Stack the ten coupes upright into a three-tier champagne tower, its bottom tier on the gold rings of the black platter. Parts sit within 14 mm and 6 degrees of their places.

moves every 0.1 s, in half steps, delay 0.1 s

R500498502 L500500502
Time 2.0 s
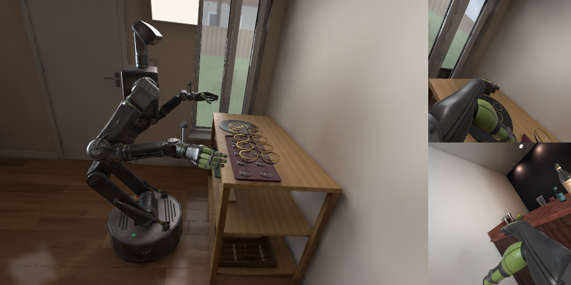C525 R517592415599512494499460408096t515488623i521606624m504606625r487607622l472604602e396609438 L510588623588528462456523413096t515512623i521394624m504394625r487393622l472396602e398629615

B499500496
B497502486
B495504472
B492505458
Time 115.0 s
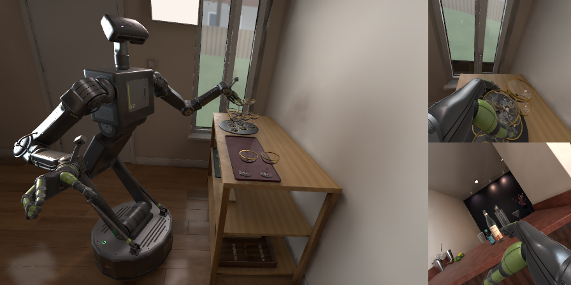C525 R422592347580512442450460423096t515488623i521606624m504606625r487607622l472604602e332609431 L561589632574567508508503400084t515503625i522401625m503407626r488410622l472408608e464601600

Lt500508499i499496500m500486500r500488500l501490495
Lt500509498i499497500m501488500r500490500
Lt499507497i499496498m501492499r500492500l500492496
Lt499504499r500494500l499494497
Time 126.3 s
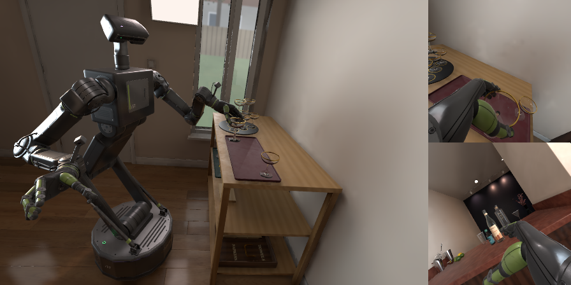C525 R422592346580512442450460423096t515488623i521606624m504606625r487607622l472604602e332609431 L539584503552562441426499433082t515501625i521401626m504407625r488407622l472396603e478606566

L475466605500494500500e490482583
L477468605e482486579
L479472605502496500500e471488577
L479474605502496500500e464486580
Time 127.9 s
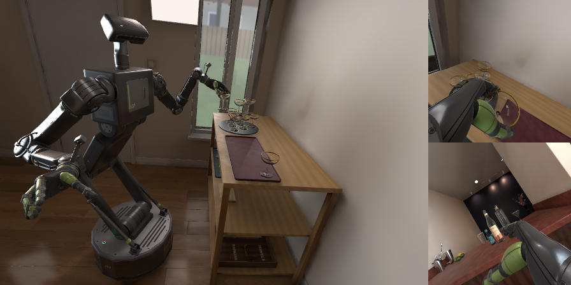C525 R422592347580512442450460423096t515488623i521606624m504606625r487607622l472604602e332609431 L526570595556562446431499428082t515501625i521401626m504407625r488407622l472396603e443605612

L507504608
L511506608500502500500
L513508606
L517508605
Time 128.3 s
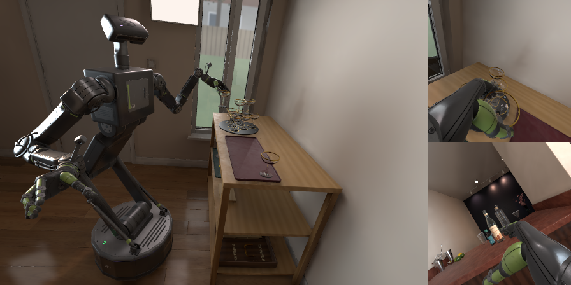C525 R422592347580512442450460423096t515488623i521606624m504606625r487607622l472604602e332609431 L528571619555562445430499429082t515501625i521401626m504407625r488407622l472396603e441603614

L525512603502502498500
L531516601
L540520596
L550520590500500500500
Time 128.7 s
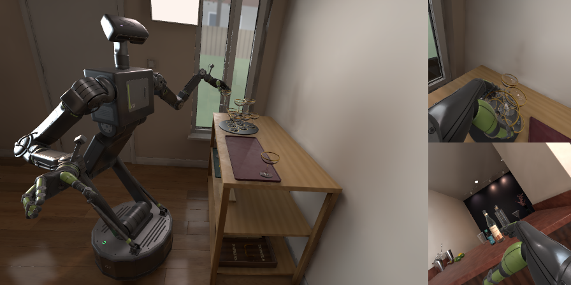C525 R422592347580512442450460423096t515488623i521606624m504606625r487607622l472604602e332609431 L532574639555562444428499430082t515501625i521401626m504407625r488407622l472396603e443597618

L562522577
L571524565502500500500t499478501i499510502
L576524545
L575520527
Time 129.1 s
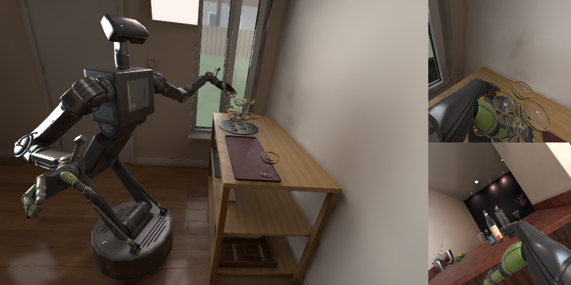C525 R422592347580512442450460423096t515488623i521606624m504606625r487607622l472604602e332609431 L544580657554562443427499431082t515501625i521401626m504407625r488407622l472396603e450585622

L559514513
L538506504
L520500499t502478501
hold
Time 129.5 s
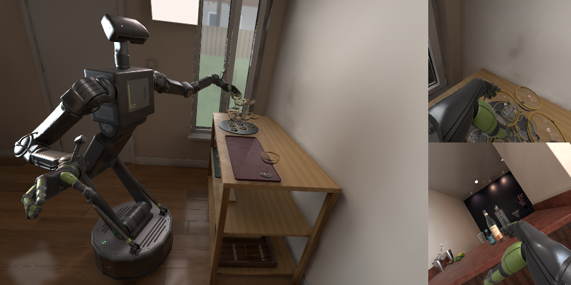C525 R422592347580512442450460423096t515488623i521606624m504606625r487607622l472604602e332609431 L557584661554562443428499431082t513501625i521401626m504407625r488407622l472396603e459574622

hold
L500496498500498500500
hold
hold
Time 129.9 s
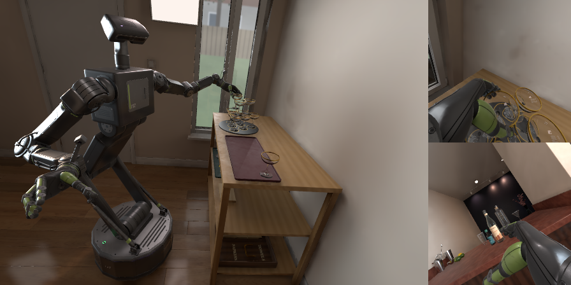C525 R422592347580512442450460423096t515488623i521606624m504606625r487607622l472604602e332609431 L558584661554562444428500430082t514501625i521401626m504407625r488407622l472396603e460573621

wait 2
L500496494
L500496492
L500496492
hold
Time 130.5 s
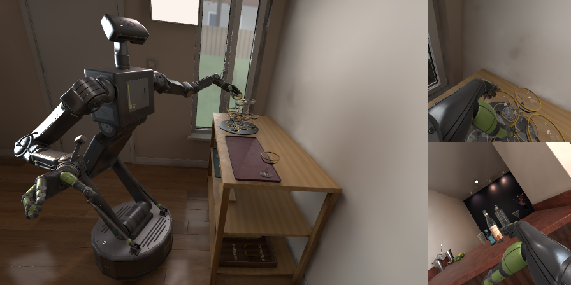C525 R422592347580512442450460423096t515488623i521606624m504606625r487607622l472604602e332609431 L558584661554562444428500430082t514501625i521401626m504407625r488407622l472396603e460574621

hold
hold
L502498492
L503502488
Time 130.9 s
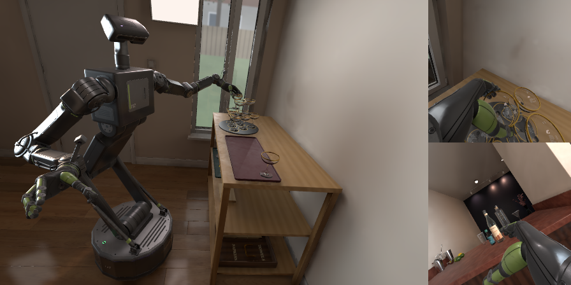C525 R422592347580512442450460423096t515488623i521606624m504606625r487607622l472604602e332609431 L558584660554562444428500430082t514501625i521401626m504407625r488407622l472396603e460574621

L505508480
L505510478t503478501m501510500
L505514482
L502514490
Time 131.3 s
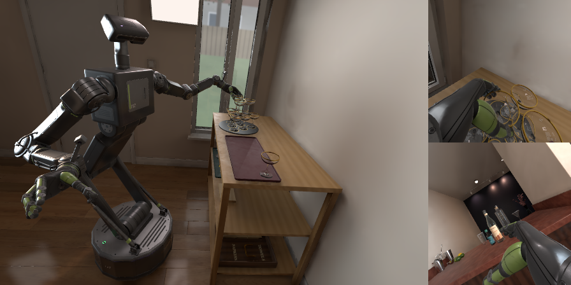C525 R422592347580512442450460423096t515488623i521606624m504606625r487607622l472604602e332609431 L559587656554562444428499430082t515501625i521401626m504407625r488407622l472396603e459578621

L500510494
L500508496t500483502i499507502m501508500
L500504496t500494501i500502501m500503500
L500504498500500502500t500501500i500499500m500499500r500499500
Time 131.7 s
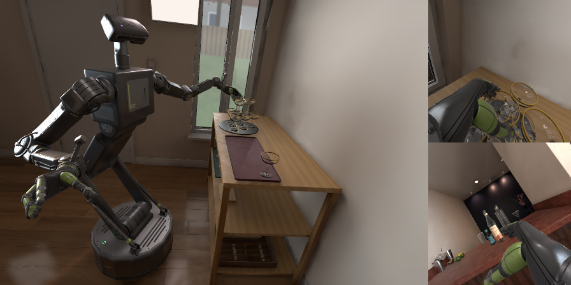C525 R422592347580512442450460423096t515488623i521606624m504606625r487607622l472604602e332609431 L559589656555562444428500430083t516502625i522400626m504407626r488407622l472396603e458580620

Lt500503500i500498500m500497500r500496500
Lt500504499i499498499m500495500r500494500
Lt499508498i499497499m500487500r500491500
Lt498509498i499496499m500489500r500492500l500499500
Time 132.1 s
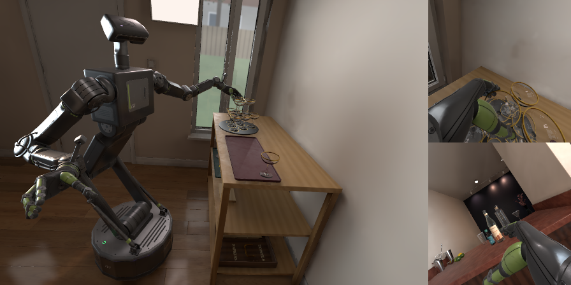C525 R422592347580512442450460423096t515488623i521606624m504606625r487607622l472604602e332609431 L559589656554563444428499430091t517506625i522398625m504403626r488402622l472396603e459580620

Lt498506498r500493500
L500496496
L500494498t500500501
L494490504
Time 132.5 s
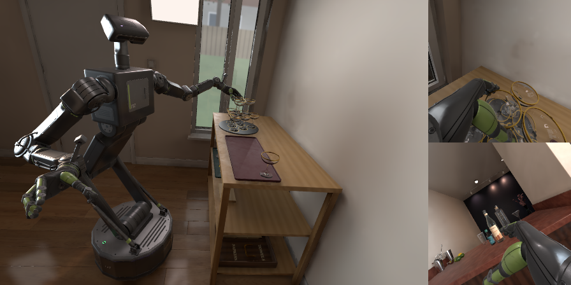C525 R422592347580512442450460423096t515488623i521606624m504606625r487607622l472604602e332609431 L559590656554563444428499430096t515513622i521395624m504393626r488394622l472397603e458580620

L485480513
L469464527
L460450536
L457442526500502500500
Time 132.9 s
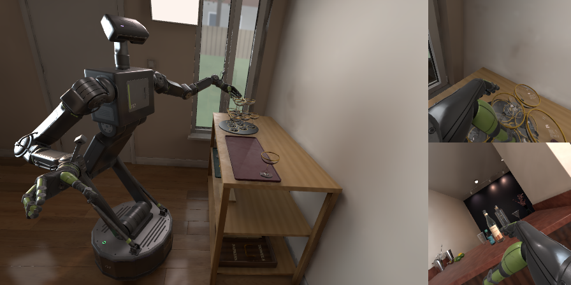C525 R422592347580512442450460423096t515488623i521606624m504606625r487607622l472604602e332609431 L555584660554563444429499430096t515512623i521395624m504393626r488393622l472397603e457577622

L462444504
L472448467500502500500
L483456433500504500500
L494470408
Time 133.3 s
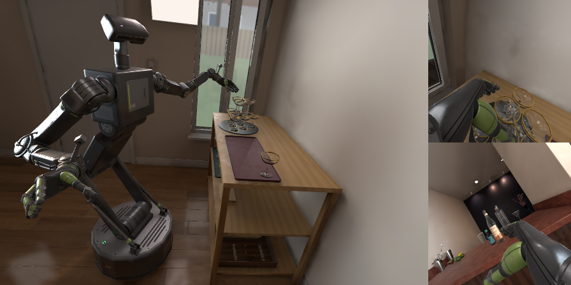C525 R422592347580512442450460423096t515488623i521606624m504606625r487607622l472604602e332609431 L547573658554562443428499431096t515512623i521395624m504393626r488393622l472397603e453576624

L501478396500504500500
L507488390500504500500
L511492389500506500500
L513498389
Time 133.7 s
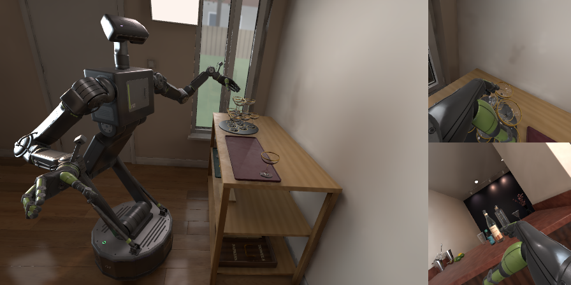C525 R422592347580512442450460423096t515488623i521606624m504606625r487607622l472604602e332609431 L548569636552563442426500432096t515512623i521395624m504393626r488393622l472397603e451586621

L513500391500506500500
L513504391500506500500
L515506391498506500500
L517510391498506500500
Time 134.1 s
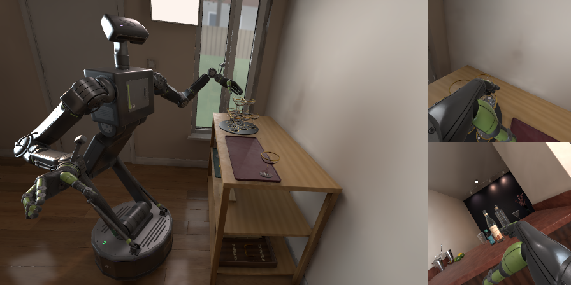C525 R422592347580512442450460423096t515488623i521606624m504606625r487607622l472604602e332609431 L550570613550563441424500435096t515512623i521395624m504393626r488393622l472397603e452592617

L517512393500506498500
L517514393500506498500
L517514393500506500500
L519516395500506500500
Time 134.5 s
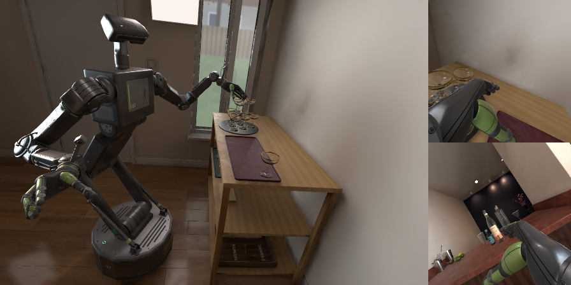C525 R422592347580512442450460423096t515488623i521606624m504606625r487607622l472604602e332609431 L553573593549562439422500438096t515512623i521395624m504393626r488393622l472397603e455595613

L519518397498506500500
L519520395498506500500
L519520395
L519522397500504498500
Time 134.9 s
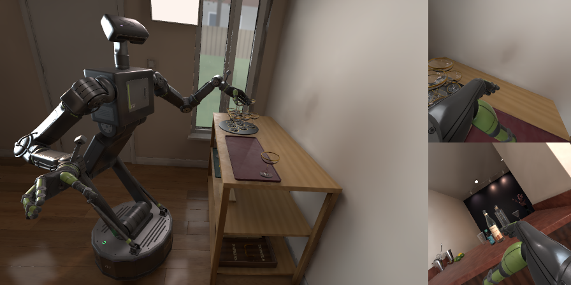C525 R422592347580512442450460423096t515488623i521606624m504606625r487607622l472604602e332609431 L557577570546562436419499441096t515512623i521395624m504393626r488393622l472397603e462598606

L517524399500506498500
L517526399500506500500
L519528399500506500500
L519530399e527514441
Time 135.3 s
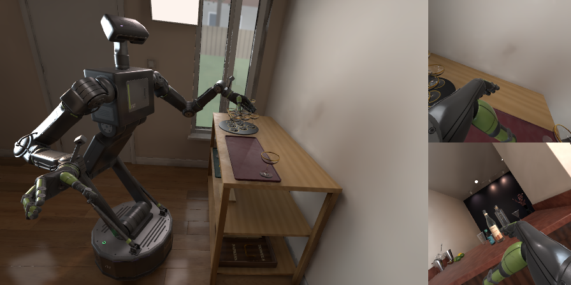C525 R422592347580512442450460423096t515488623i521606624m504606625r487607622l472604602e332609431 L562583545543562435417500445096t515512623i521395624m504393626r488393622l472397603e469602595

L519530399498504500500
L520530401498504500500
L520532401500504500500
L520536401500504500500
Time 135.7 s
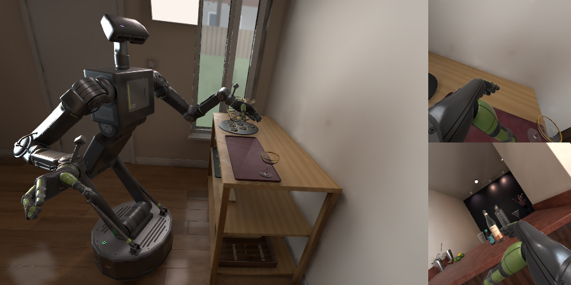C525 R422592346580512442450460423096t515488623i521606624m504606625r487607622l472604602e332609431 L566590523541561433415500447096t515512623i521395624m504393626r488393622l472397603e474605581

L520536403500504498500
L520538403500504498500
L520538405
L518538413498502500500e509496438
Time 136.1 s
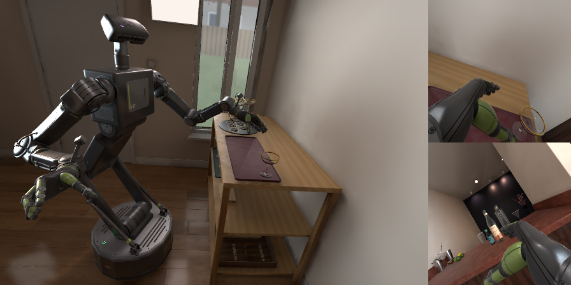C525 R422592346580512442450460423096t515488623i521606624m504606625r487607622l472604602e332609431 L570598501539562432413500450096t515512623i521395624m504393626r488393622l472397603e477607565

L517536425e508492448
L512526447
L507516468
L503506488500500500500
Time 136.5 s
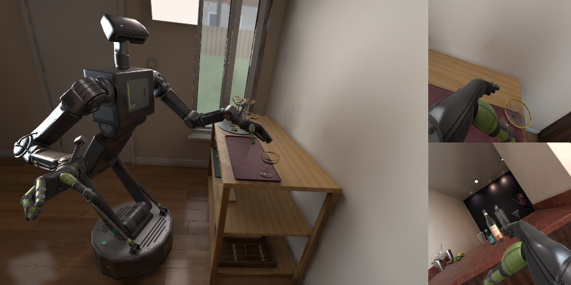C525 R422592346580512442450460423096t515488623i521606624m504606625r487607622l472604602e332609431 L573605487539561431413500451096t515512623i521395624m504393626r488393622l472397603e478606553

hold
hold
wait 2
L498498506
L498498508
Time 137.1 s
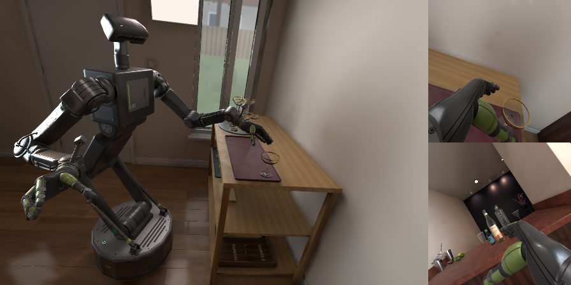C525 R422592346580512442450460423096t515488623i521606624m504606625r487607622l472604602e332609431 L574606485539561431413500451096t515512623i521395624m504393626r488393622l472397603e479605552

L498498508
hold
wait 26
L500500502
L504504496
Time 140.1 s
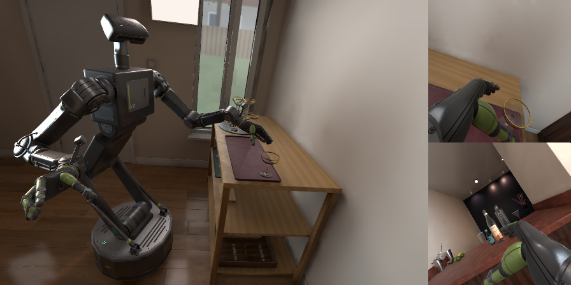C525 R422592346580512442450460423096t515488623i521606624m504606625r487607622l472604602e332609431 L574606486539561431413500451096t515512623i521395624m504393626r488393622l472397603e478606552

L507508488e510490498
L517520473e516482491
L524532463e513480473
L526536457
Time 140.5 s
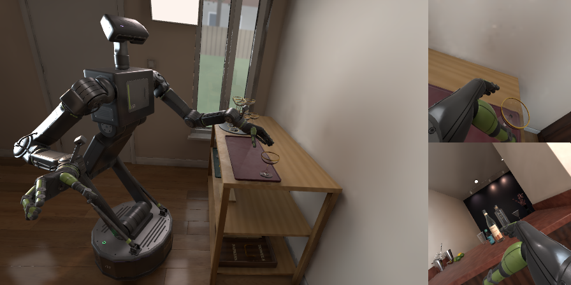C525 R422592346580512442450460423096t515488623i521606624m504606625r487607622l472604602e332609431 L576609482539561431413500451096t515512623i521395624m504393626r488393622l472397603e480604551

L522534459
L519530467
L515522475
L509516484
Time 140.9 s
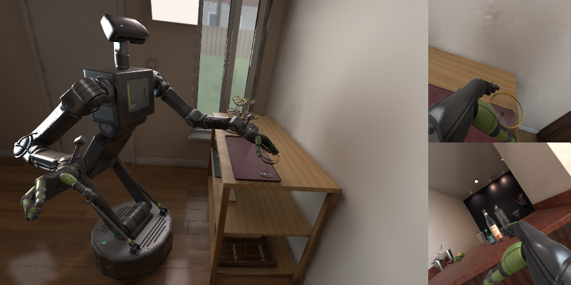C525 R422592346580512442450460423096t515488623i521606624m504606625r487607622l472604602e332609431 L581616474538561431413500451096t515512623i521395624m504393626r488393622l472397603e482600542

L505508488t500490502i500505501m500505500r500505500l500504502
L504504494i500505501
L502502498i500502500l500505502
Lt499499500i500498499m500504499r500504500l499505502
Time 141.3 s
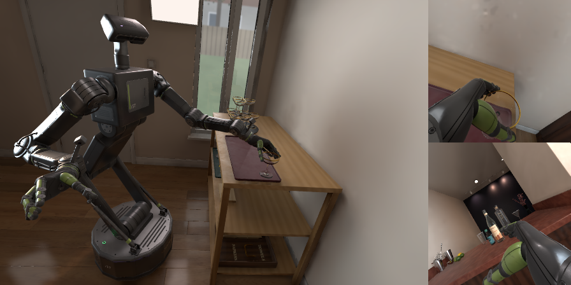C525 R422592346580512442450460423096t515488623i521606624m504606625r487607622l472604602e332609431 L583619470539561431413500451094t516507624i521399626m504397626r488398622l473402606e482597538

Lm500504499r500504500l499505502
Lm500505500l499506502
Lm500506500r500504500l500505501
Lt500498501m500506501r500504500l500503500
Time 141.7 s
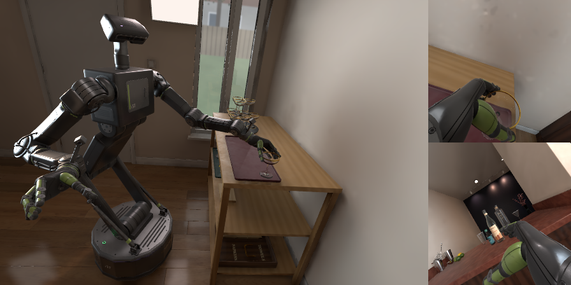C525 R422592346580512442450460423096t515488623i521606624m504606625r487607622l472604602e332609431 L583619470539561431413500451093t515508624i522398626m504401625r488401622l473410609e482597538

L498500502m500505500r500504500l499499499
Lm500505500r500504500l499497498
Lm500505500r499504500
Lm500505500r499504500
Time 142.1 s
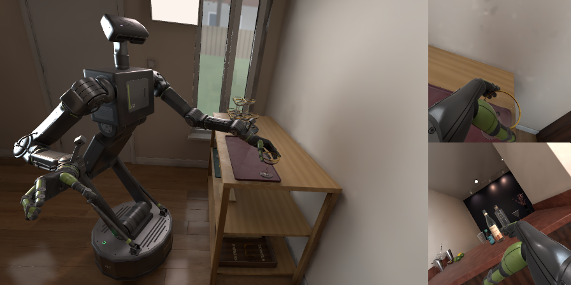C525 R422592346580512442450460423096t515488623i521606624m504606625r487607622l472604602e332609431 L583619470539561431413500451090t515509624i522398625m504409625r488407622l473418611e482597538

Lt500493502i499500500m500501500r499500500l499489497
Lt500483503i499505502m500502500r500499500
Lt500473503i499510503m500505500
Lt500472502i499512503m500508499
Lt499477502i499513503m501510499
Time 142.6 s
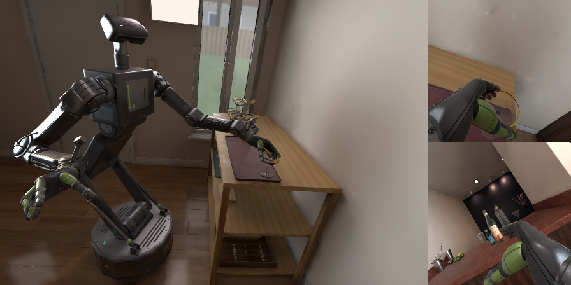C525 R422592346580512442450460423096t515488623i521606624m504606625r487607622l472604602e332609431 L583619470539561431413500451085t516503625i521398625m503408626r487408622l472407608e482597538

L500502502i499514503
Li499514503
L500502502
hold
L500500502
L498492506
L496478510
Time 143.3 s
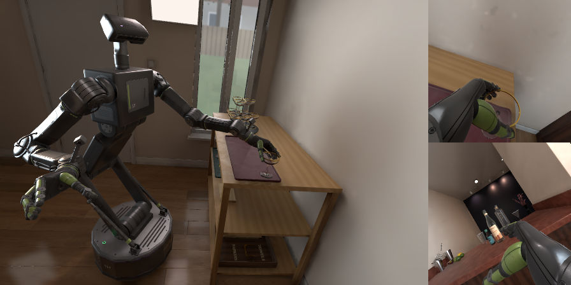C525 R422592346580512442450460423096t515488623i521606624m504606625r487607622l472604602e332609431 L583619470539561431413500451084t515503625i522399626m504409625r487408622l472407608e482597538

L495458516
L489442523
L484430537498498500500
L482422549500496500500e508500542
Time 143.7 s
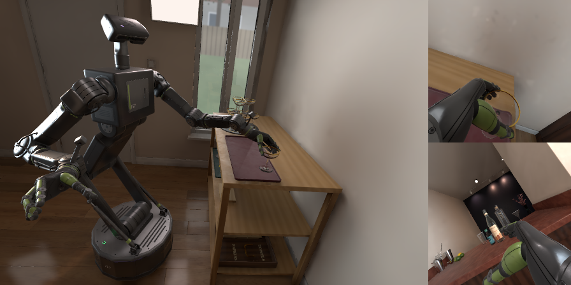C525 R422592346580512442450460423096t515488623i521606624m504606625r487607622l472604602e332609431 L581610474539561431413500451084t514503625i522400626m504408625r487408622l472407608e483598541

L483420565500494500500e513494555
L483422577500494500500e513492563
L482428585500494500500e507494564
L482432591500494500500e503494560
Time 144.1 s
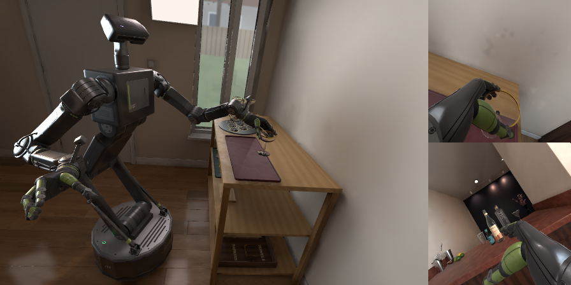C525 R422592346580512442450460423096t515488623i521606624m504606625r487607622l472604602e332609431 L578594488542561433415500447084t514503625i522400626m504408625r487408622l472407608e485598552

L482438595500492500500e501494560
L484444599500492500500t502478501e499494562
L485448601498492500500e497492562
L485450601498490500500e495490562
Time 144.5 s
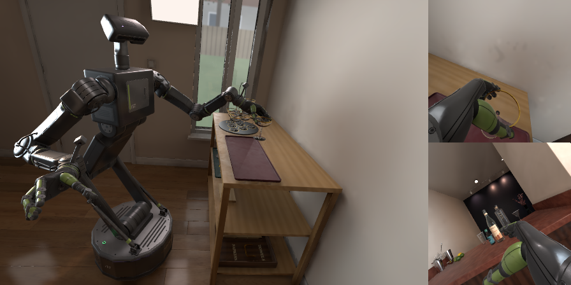C525 R422592346580512442450460423096t515488623i521606624m504606625r487607622l472604602e332609431 L575582508546561436419500442084t514503625i522400626m504409625r487408622l472407608e485597565

L485456603500490500500
L485458603500490500500
L485460603500490500500
L487462603500490500500
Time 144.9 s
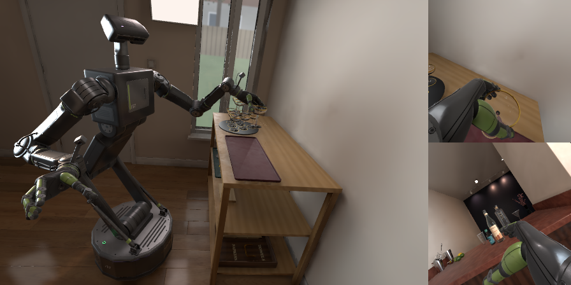C525 R422592346580512442450460423096t515488623i521606624m504606625r487607622l472604602e332609431 L572573530551561439423500436083t515503625i522400626m504409625r487408622l472407608e483595578

L487466605502490500500
L487466605500490500500e479482561
L487470605500490500500
L487470607500488500500
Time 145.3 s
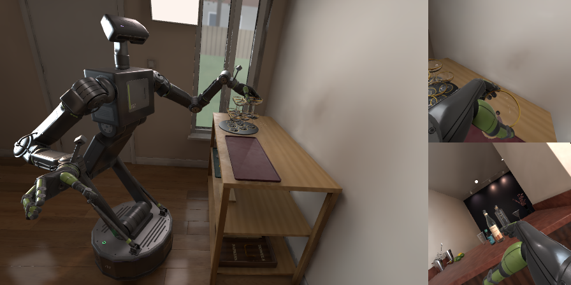C525 R422592346580512442450460423096t515488623i521606624m504606625r487607622l472604602e332609431 L570566553555561443428499430083t515503625i522400626m504409625r487408622l472407608e480591590

L487472607500488500500
L487474605500490500500
L487476605502490500500
L489478607502490500500
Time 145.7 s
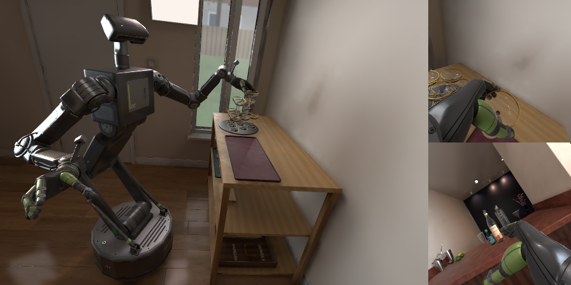C525 R422592347580512442450460423096t515488623i521606624m504606625r487607622l472604602e332609431 L567561576559561448434500425083t515503625i522400626m504409625r487408622l472407608e474588601

L489478607500490500500e472480543
L489480607500490500500e472478541
L489482607500490500500e474480535
L489484605500490500500
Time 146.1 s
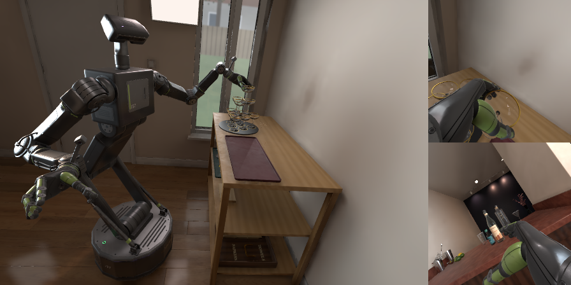C525 R422592347580512442450460423096t515488623i521606624m504606625r487607622l472604602e332609431 L565557600563561452440500420083t515503625i522400626m504409625r487408622l472407608e468584611

L491488605500490500500
L491490607500492500500
L493492608502492500500
L493496606502492500500
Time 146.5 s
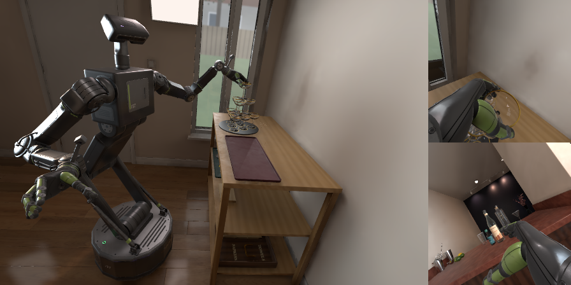C525 R422592347580512442450460423096t515488623i521606624m504606625r487607622l472604602e332609431 L564555620566561455444499417083t515503625i522400626m504409625r487408622l472407608e464580616

L494502598500494498500
L496506586500494498500
L499508562
L500506536
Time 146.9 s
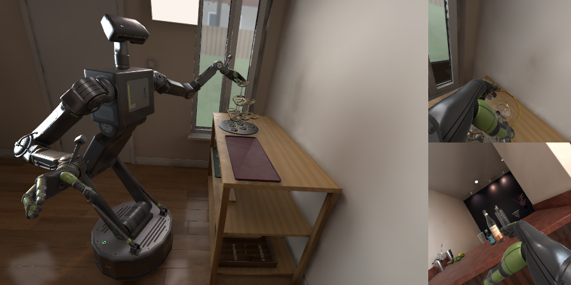C525 R422592347580512442450460423096t515488623i521606624m504606625r487607622l472604602e332609431 L563556644568561459448500414083t515503625i522400626m504409625r487408622l472407608e462576619

L501502514
hold
hold
hold
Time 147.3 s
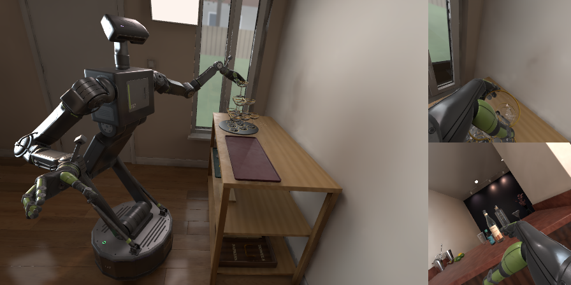C525 R422592347580512442450460423096t515488623i521606624m504606625r487607622l472604602e332609431 L563557648568561459448500414083t515503625i522400626m504409625r487408622l472407608e462574620

hold
L500498496
L500498492
L500496492
hold
